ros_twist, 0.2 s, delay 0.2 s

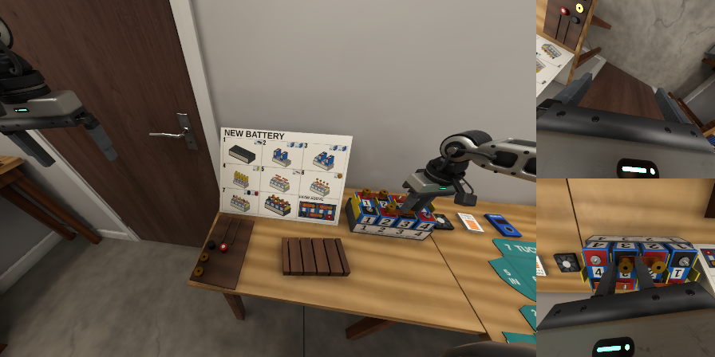R 371 -482 124, 0 0 -100, 6 100 0, 32. L 490 320 322, 0 0 -100, 0 100 0, 110. Base. Camera 122 -14 538, 73 -13 -67, -17 -98 0

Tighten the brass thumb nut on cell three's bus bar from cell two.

right_twist: {linear: {x: 0.000, y: 0.000, z: 0.000}, angular: {x: 0.00, y: 0.00, z: -2.17}}
right_gripper: {position: 0.013}
left_twist: {linear: {x: 0.000, y: 0.000, z: 0.000}, angular: {x: 0.00, y: 0.00, z: 0.00}}
left_gripper: {position: 0.110}
cmd_vel: {linear: {x: 0.000, y: 0.000}, angular: {z: 0.00}}
